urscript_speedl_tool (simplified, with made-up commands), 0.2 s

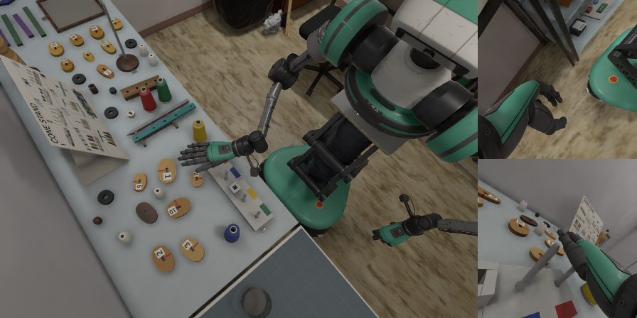R -54 910 374, -45 89 -7, -88 -46 -13, 29, tips 55 104 74, 27 143 97, 4 153 102, -18 145 98, -40 123 85. L 673 1073 175, 30 94 14, 87 -33 37, 30, tips 15 -24 124, 24 -69 125, 7 -69 126, -10 -40 66, -22 -39 59. Base. Camera 1698, 7 91 41, 100 -7 0

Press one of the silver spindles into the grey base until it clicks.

right: speedl(in_tool([0.005, 0.041, -0.085, 0.00, 0.00, 0.00]), a=5)
right: rq_move(178)
right: set_thumb([0.000, 0.000, 0.000])
right: set_index([0.000, 0.000, 0.000])
right: set_middle([0.000, 0.000, 0.000])
right: set_ring([0.000, 0.000, 0.000])
right: set_little([0.000, 0.000, 0.000])
left: speedl(in_tool([0.000, 0.000, 0.000, 0.00, 0.00, 0.00]), a=5)
left: rq_move(173)
left: set_thumb([0.000, 0.000, 0.000])
left: set_index([0.000, 0.000, 0.000])
left: set_middle([0.000, 0.000, 0.000])
left: set_ring([0.000, 0.000, 0.000])
left: set_little([0.000, 0.000, 0.000])
set_base([0.000, 0.000, 0.00])
